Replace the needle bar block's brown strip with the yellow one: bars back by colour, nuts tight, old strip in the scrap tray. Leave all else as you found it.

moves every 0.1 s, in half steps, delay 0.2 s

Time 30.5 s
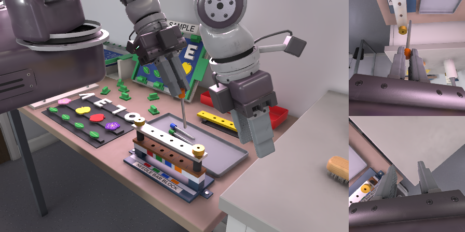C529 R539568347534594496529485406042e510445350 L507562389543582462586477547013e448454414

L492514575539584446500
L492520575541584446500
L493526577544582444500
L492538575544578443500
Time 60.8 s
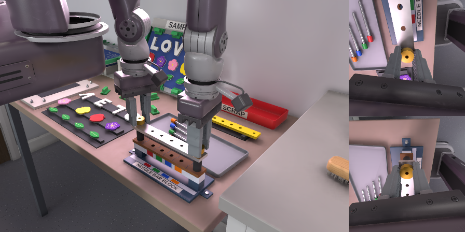C529 R517590374500600500458500409026e508464371 L481591403500600500420500440024e456468408

R496492501500456500500 L498492501500454500500
R496490499500490500500 L498490501500488500500
hold
hold
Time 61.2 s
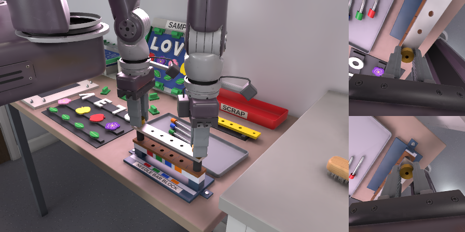C529 R517590374500600500510500400026e508463371 L481591403500600500462500408024e456468408

R496498499500500500500 L496498499
hold
L496498499500500500500
hold
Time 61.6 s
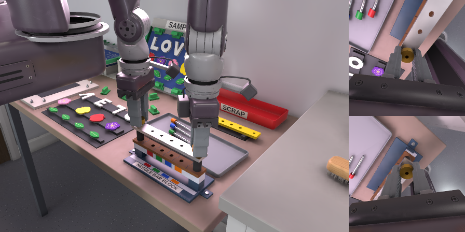C529 R517590374500600500510500400026e508463371 L481591403500600500463500407024e456468408

R497498499 L497498499
hold
hold
hold
R497498499500500500510 L497498499500500500512
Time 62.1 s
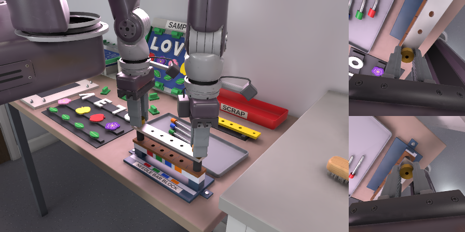C529 R517590374500600500510500400026e509463371 L481591403500600500463500407024e456468407

hold
hold
L498498501
R496498501
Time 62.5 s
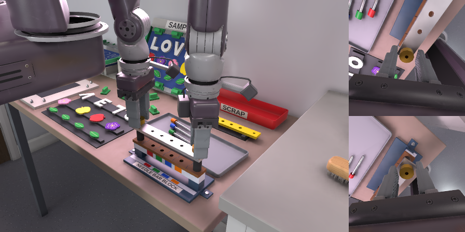C529 R517590374500600500510500400036e509463371 L481591403500600500463500407036e456468407

R496496501499532498500 L496496501500532500500
R496492501499580498500 L496492501500580500500
R498492501500610500500 L498492501500610500500
R498494501500618500500 L498496501500618500500
R498498501500620500500 L500498500500620500500
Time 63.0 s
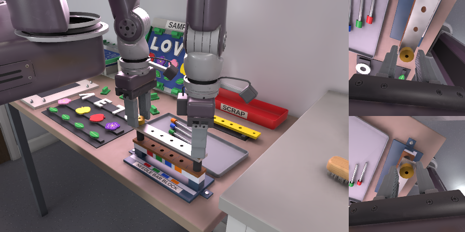C529 R517590374500600500482500402036e508463371 L481590403500600500439500421036e456468408

R498500501499618498500 L498500501502618499500
R497500499498618501500 L498500501501620497500
R496498499500618500500 L496500499500620500500
R496498501500618500500 L498498501500618500500
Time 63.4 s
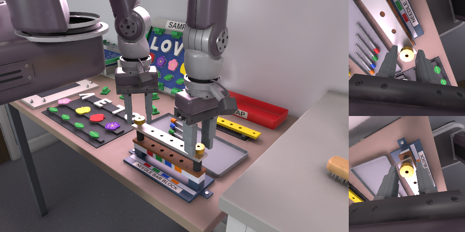C529 R517589374500600500407500462036e508463371 L481590403500600500400500509036e456467408

R498500501500616500500 L498498501500618500500
R497500499498616501500 L498500501502618499500
R497500499498618501500 L498500501502618499500
R498500501499616498500 L497500499502618499500
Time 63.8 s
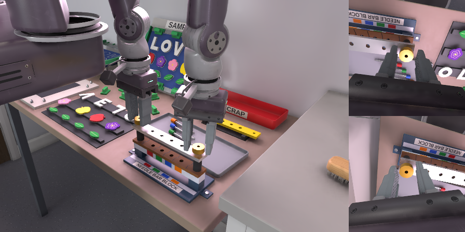C529 R517589374500600500412500548036e510463371 L481590403500600500444500583036e456468408

R498498501499614498500 L497500499502616499500
R496498501500614500500 L496498499500616500500
R498498501500614500500 L498498501500616500500
R498498501500616500500 L498500501502618499500
